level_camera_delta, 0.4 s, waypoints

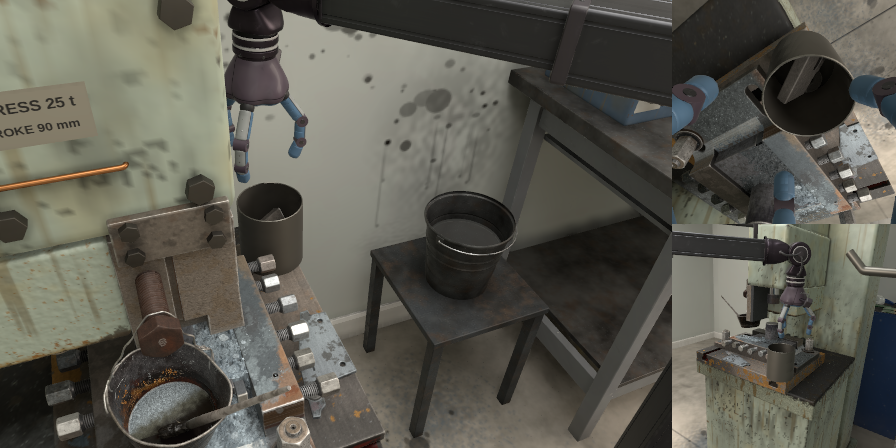R -101 455 720, -4 100 -5, 76 0 -65, 99, tips 0 -58 147, 50 29 147, -50 29 147. Camera 636, 2 63 78, 100 -4 0

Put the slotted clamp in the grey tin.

R500458500500500500501t500500500i500500500m500500500
